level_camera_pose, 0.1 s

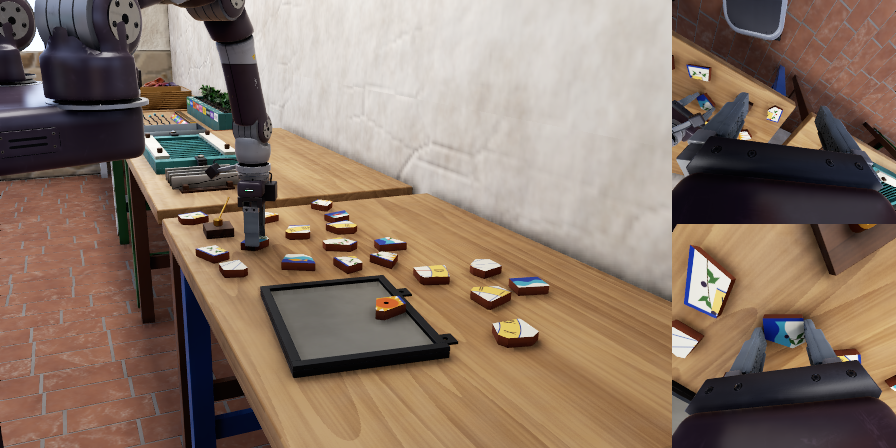R -164 406 1256, 0 100 -1, 6 1 100, 54. L -447 193 1332, 0 100 -1, -70 0 72, 94. Base. Camera 431, 0 29 96, 100 -1 0
R459602564500600499506501600054 L388548583500600499430500572094 B500500500

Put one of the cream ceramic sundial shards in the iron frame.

R459600564500600500506500600041
